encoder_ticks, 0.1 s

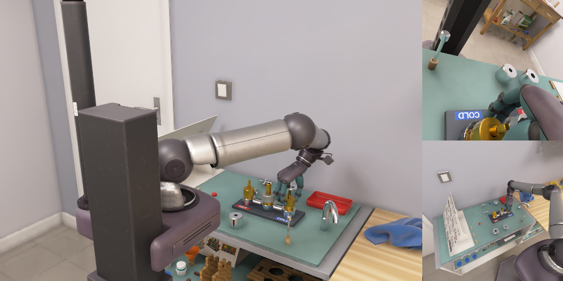R joints 37 83 58 53 -39 98 -138, 563 -103 87, 0 0 -100, -82 58 0, 34, tips 15 23 124, 24 72 126, 6 73 125, -10 40 60, -21 39 55. Torso joints 737. Base. Camera -608 -609 724, 77 56 -32, 58 -81 -1
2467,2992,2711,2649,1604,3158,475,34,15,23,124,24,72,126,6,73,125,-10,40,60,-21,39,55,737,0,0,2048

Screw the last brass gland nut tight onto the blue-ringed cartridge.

2580,2974,2729,2761,1696,2961,752,20,17,48,117,22,58,122,6,62,121,-10,40,58,-21,39,53,737,0,0,2048
